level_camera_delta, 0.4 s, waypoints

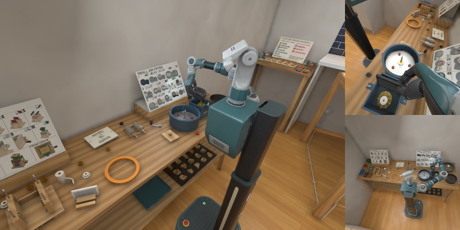R 197 612 1237, 45 89 -4, -67 31 -68, 2, tips 15 38 125, 22 56 126, 6 55 125, -10 43 56, -22 42 51. Base. Camera 815, 3 55 83, 100 -5 0

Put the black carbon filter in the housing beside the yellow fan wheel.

R503512498494497498498t504527488i498484493m499490494r500500500l500500500
